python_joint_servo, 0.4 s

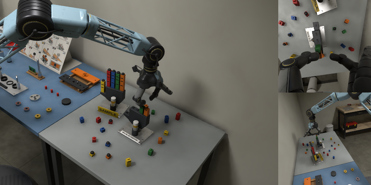R joints 30 46 32 77 -23 62 -21, 846 -151 185, 4 4 -100, 91 41 5, 29, tips 0 -27 158, 30 122 159, 0 25 160, -30 123 159. Torso joints 449. Base. Camera 398 -1164 1022, 30 76 -58, 94 -32 7
arm.servo_j([0.532, 0.808, 0.555, 1.336, -0.395, 1.080, -0.366])
arm.gripper.move(0.029)
arm.move_thumb(0.000, -0.027, 0.158)
arm.move_index(0.030, 0.122, 0.159)
arm.move_middle(0.000, 0.025, 0.160)
arm.move_ring(-0.030, 0.123, 0.159)
torso.move(0.449)
base.move(0.000, 0.000, 0.000)

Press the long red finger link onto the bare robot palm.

arm.servo_j([0.403, 0.915, 0.436, 1.095, -0.291, 1.148, 0.060])
arm.move_index(0.030, 0.124, 0.157)
arm.move_ring(-0.030, 0.125, 0.156)
